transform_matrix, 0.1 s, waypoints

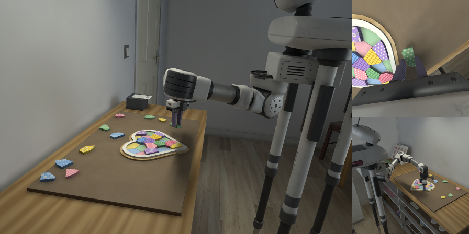R 585 -167 895, 0 -1 -100, -55 -84 1, 25. Base. Camera 440 975 1332, 12 -94 -33, -99 -16 7
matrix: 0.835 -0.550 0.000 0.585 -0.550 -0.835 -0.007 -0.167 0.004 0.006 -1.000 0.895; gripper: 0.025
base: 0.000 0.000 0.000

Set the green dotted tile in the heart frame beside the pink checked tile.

matrix: 0.742 -0.670 -0.002 0.607 -0.670 -0.742 -0.003 -0.080 0.001 0.004 -1.000 0.880; gripper: 0.019
base: 0.000 0.000 -0.001
